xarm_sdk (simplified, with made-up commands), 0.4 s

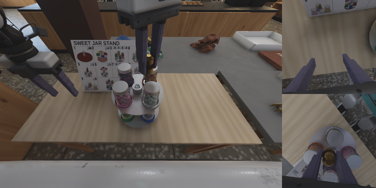R 389 -21 314, 0 -1 -100, -66 75 0, 35. L 382 316 189, 0 0 -100, 0 -100 0, 76. Base. Head 0 53. Camera 144 0 494, 60 0 -80, 0 -100 0
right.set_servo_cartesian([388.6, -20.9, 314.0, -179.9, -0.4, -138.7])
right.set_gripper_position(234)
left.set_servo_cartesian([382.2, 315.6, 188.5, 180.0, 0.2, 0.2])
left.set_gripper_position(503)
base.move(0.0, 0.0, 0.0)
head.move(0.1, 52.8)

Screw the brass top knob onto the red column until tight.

right.set_servo_cartesian([401.1, 15.1, 262.9, -180.0, -0.2, -117.2])
right.set_gripper_position(2)
left.set_servo_cartesian([382.2, 315.5, 188.7, 179.9, 0.2, 0.2])
base.move(-0.2, 0.0, 0.0)
